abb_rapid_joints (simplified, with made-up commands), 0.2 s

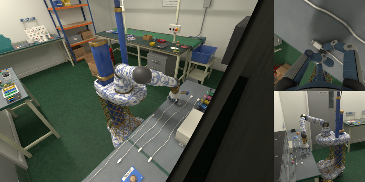R joints 24 66 63 120 103 -35 -5, 411 257 11, -1 35 -94, -1 -94 -35, 31, tips 0 29 102, 18 11 133, -18 11 133. Torso joints 524. Base. Camera 724 -497 759, -56 54 -63, 73 68 -7
MoveAbsJ [24.0,66.3,62.6,119.5,102.8,-35.3,-4.9], v10, fine, tool0;
g_MoveTo 30.9;
Set_thumb [0.0,28.8,102.0];
Set_index [17.8,10.6,132.7];
Set_middle [-17.9,10.6,132.7];
Set_torso [524.2];
Set_base [0.0,0.0,0.0];

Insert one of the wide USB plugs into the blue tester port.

MoveAbsJ [23.5,66.7,61.7,119.4,101.9,-34.7,-4.4], v30, fine, tool0;
Set_thumb [0.0,28.7,102.1];
Set_index [18.0,10.7,132.8];
Set_middle [-18.1,10.7,132.8];
Set_base [-0.1,-0.1,0.0];
